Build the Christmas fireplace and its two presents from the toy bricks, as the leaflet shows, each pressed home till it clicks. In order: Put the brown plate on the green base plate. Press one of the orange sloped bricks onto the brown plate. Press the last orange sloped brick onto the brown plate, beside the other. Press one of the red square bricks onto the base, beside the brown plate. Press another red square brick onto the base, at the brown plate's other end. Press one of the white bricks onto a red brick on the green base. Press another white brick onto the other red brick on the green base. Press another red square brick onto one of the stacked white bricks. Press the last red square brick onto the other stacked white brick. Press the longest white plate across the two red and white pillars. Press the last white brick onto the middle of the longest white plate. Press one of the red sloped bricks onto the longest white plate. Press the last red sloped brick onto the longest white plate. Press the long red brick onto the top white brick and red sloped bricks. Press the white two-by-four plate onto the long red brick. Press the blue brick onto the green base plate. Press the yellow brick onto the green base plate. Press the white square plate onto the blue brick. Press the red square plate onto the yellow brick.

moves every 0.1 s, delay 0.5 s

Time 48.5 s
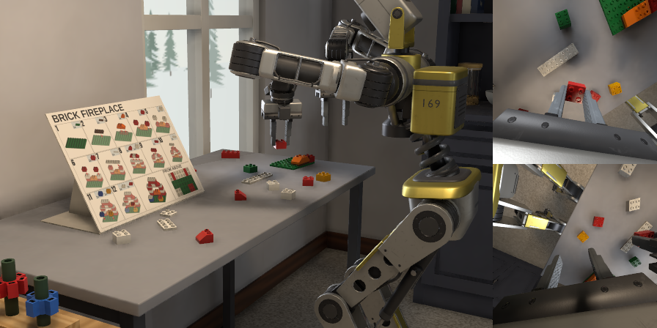C513 R564582722500600500403500477050e582518791 L525597723500599513600500504030e502530652

L512528540501515500500
L512533525500512501500
L509531511500508501500
L504525502
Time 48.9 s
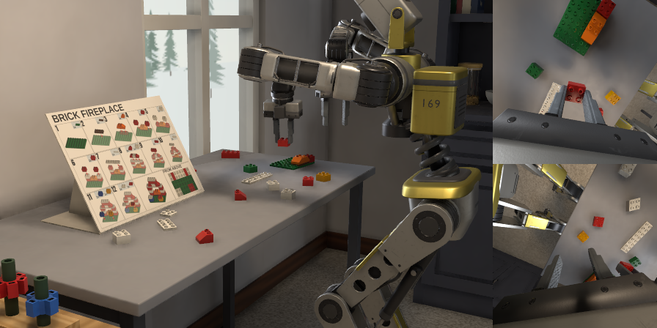C513 R564582722500600500403500477050e582518791 L529601747505599511592500460030e509537675

L501516499501501500500
hold
hold
hold
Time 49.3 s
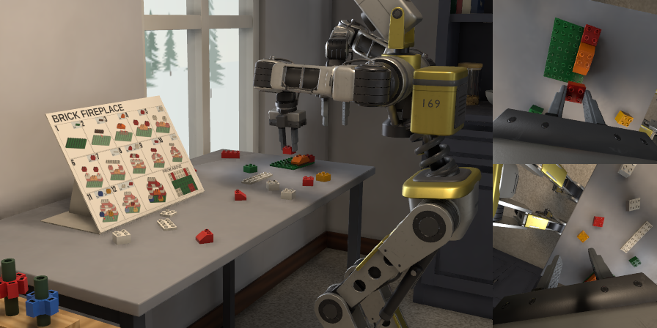C513 R564582722500600500403500477050e582518791 L534613762508599509581499441030e517546687

hold
L501500501
L502501503
L502502503
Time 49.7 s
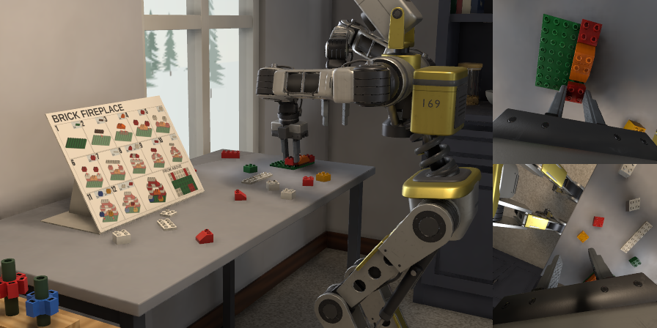C513 R564582722500600500403500477050e582518791 L535619762508599510580500440030e517549687

L501503501
L500503500
L500503500
L500503500
L500504500
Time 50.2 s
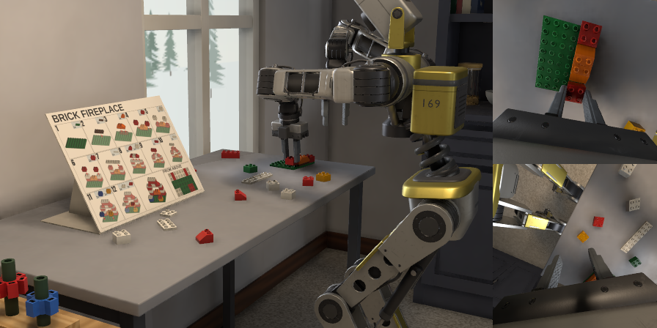C513 R564582722500600500403500478050e582518791 L536619762508599510580500440030e518549688

L500509500
L500512500
L500510500500500501500
L500507500
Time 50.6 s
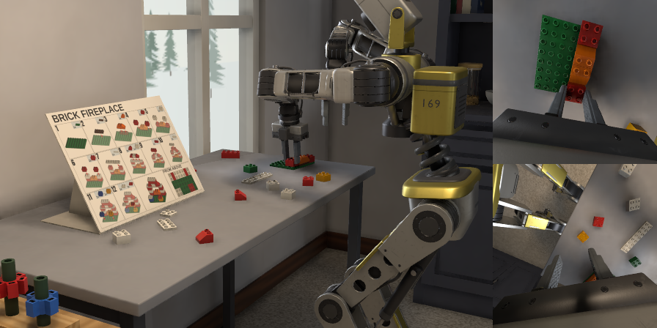C513 R564582722500600500403500478050e582518791 L536620762508599510580500440030e518549688

L500506500
hold
hold
L500501500
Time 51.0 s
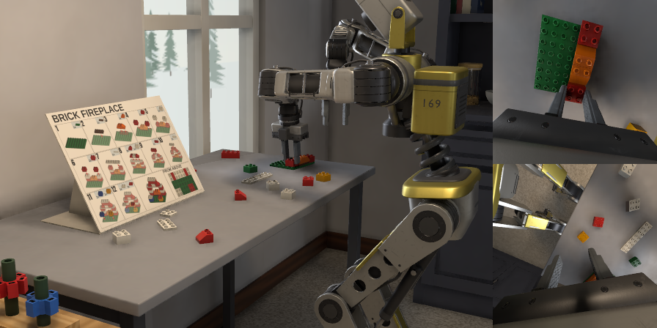C513 R564582721500600500403500478050e582518791 L536620762508599510580500440030e518550688

L500497500
hold
L500499500
L500502500
L500503500
L500503500
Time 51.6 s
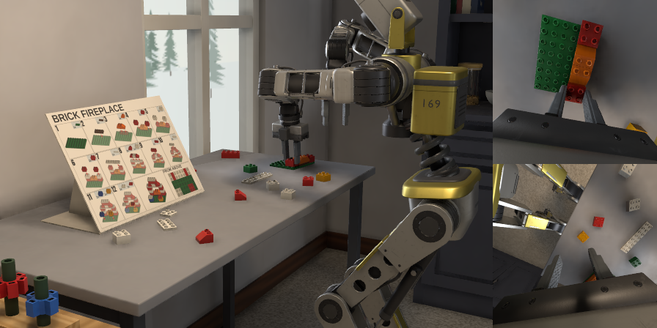C513 R564583722500600500403500477050e582519791 L536620762507599510580500440030e518549688

L500504500
L500508500
L500511500
L500507500
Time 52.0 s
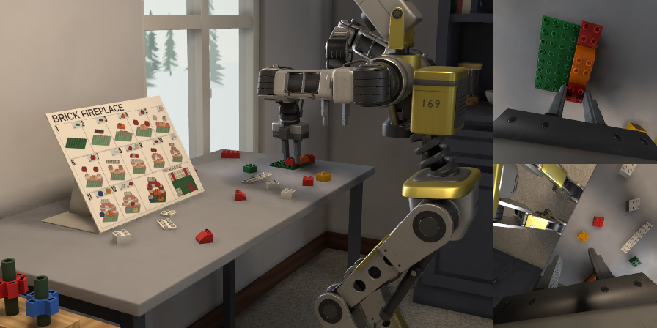C513 R564582722500600500403500478050e582518791 L536620762507599510580500440030e518549688

L500502500
hold
hold
hold
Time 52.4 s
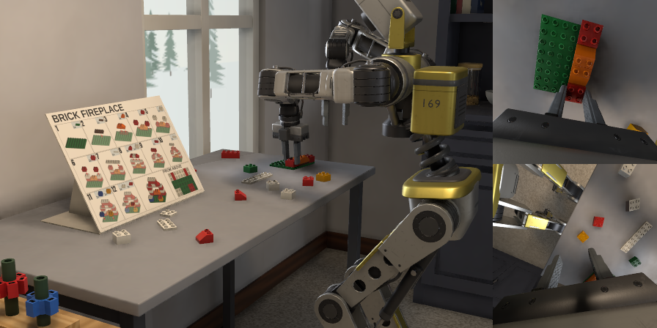C513 R564582721500600500403500478050e582518791 L536621762507599510580500440030e518550688

L500502500500500500520
hold
hold
hold
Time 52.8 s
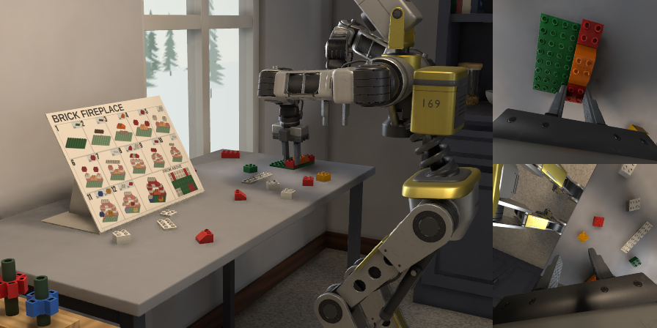C513 R564582722500600500403500477050e582519791 L536621763507599510580500440030e518550688

L500493499
L499481498
L493473492
L484471480499499500500
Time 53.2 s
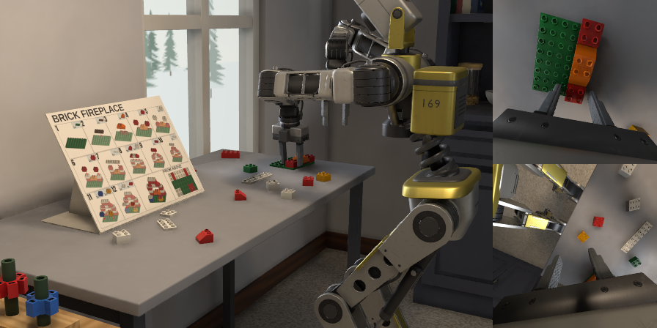C513 R564582722500600500403500477050e582519791 L536622763507599510580500440050e518550688

L474474469499498500500
L469480464499498501500
L468486461498498501500
L467489460498497501500
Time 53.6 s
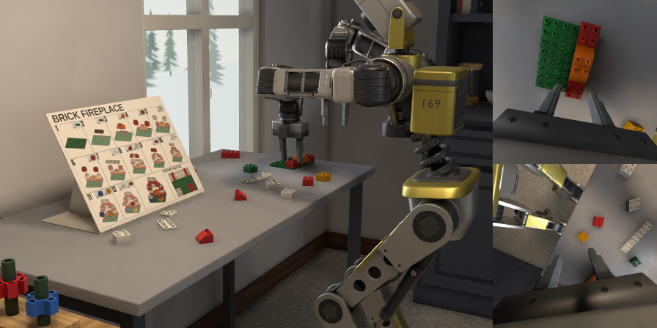C513 R564582722500600500403500478050e582518791 L535615761507599510580501440050e516546686

L466491459498496501500
L466492458497495501500
L467494459497495501500e490492461
L466495459497495501500e493491462
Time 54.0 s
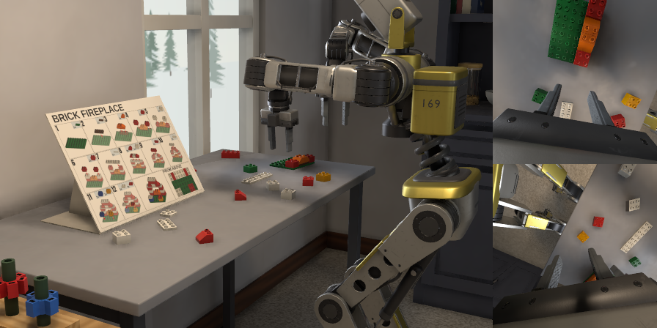C513 R564582722500600500403500477050e582519791 L523606746505599509582501442050e507540671

R495503497 L466495458497495502500
R484507492 L466495458497495502500
R472512486 L466495459498496501500
R462516481 L466496459498496501500
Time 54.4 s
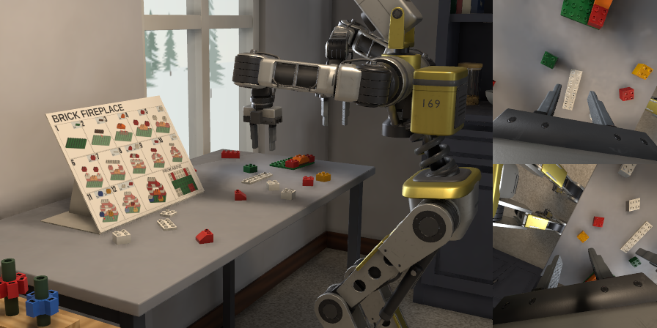C513 R564582722500600500403500478050e582518791 L509602729504600506585500448050e502537654

R457519478 L466496459498497501500
R455520477 L466495460498497501500
R455522478e474513469 L469496463
R455523478 L474496468499499500500
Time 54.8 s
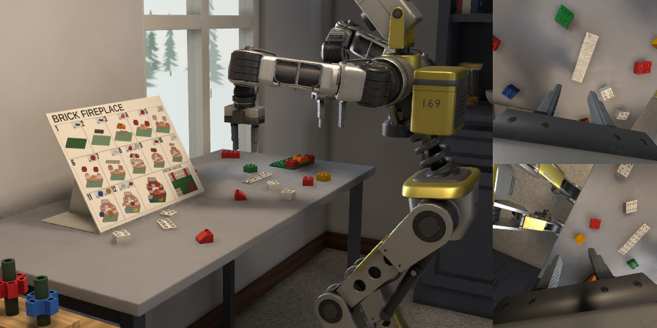C513 R558585718500600500403500478050e577520787 L494600711501600503589500454050e500535638

R456525478 L480497475499499500500
R458529479 L485498482
R465531482 L491499490
R474532487 L496500496
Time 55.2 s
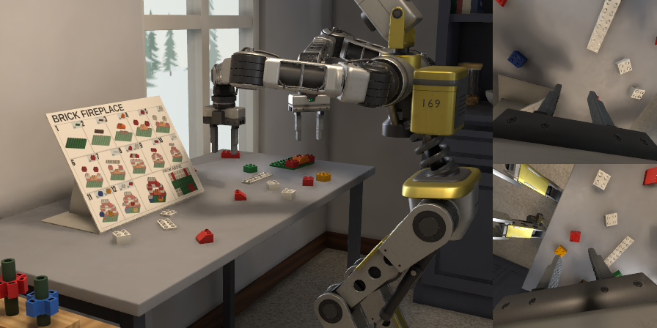C513 R540594709501600500403501478050e565526775 L481598693500600501591500457050e502535625

R483528492
R492522496
R497514499 L501500500
hold
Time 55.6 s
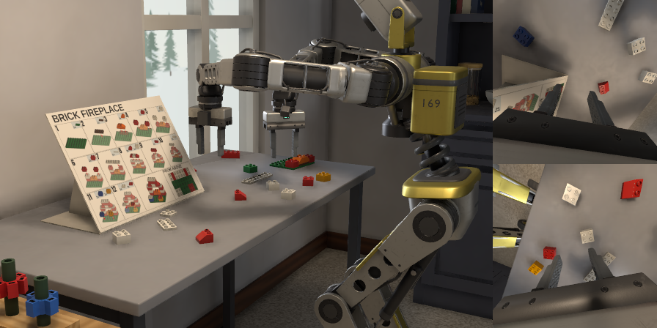C513 R523606700501600500403501478050e557535761 L474597685500600500591500458050e503535619

R500501500
hold
R500500500
R500504500
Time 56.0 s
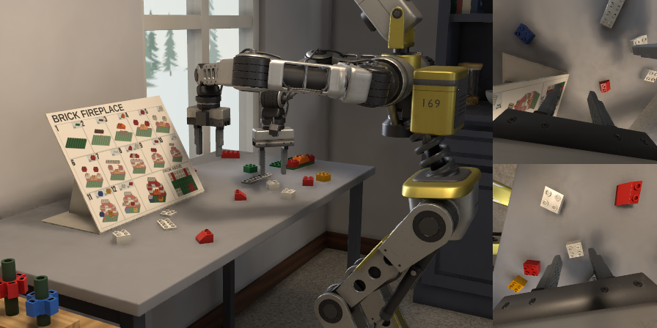C513 R518615697501600500403501477050e555541756 L474597685500600500591500458050e503536619

R500510500
R500514500500501500500
R500513500
R500510500
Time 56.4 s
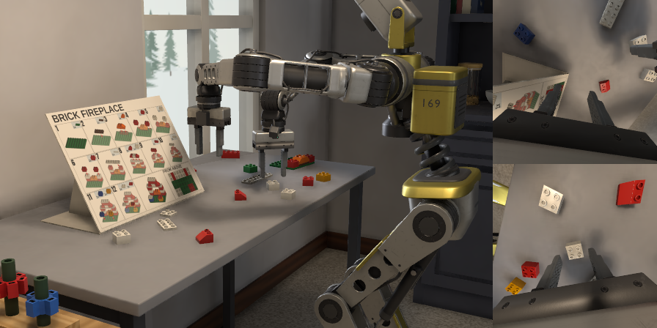C513 R518616697500600500403500477050e555542756 L474597685500600500591500458050e503535619

R500507500
R500504500
hold
hold
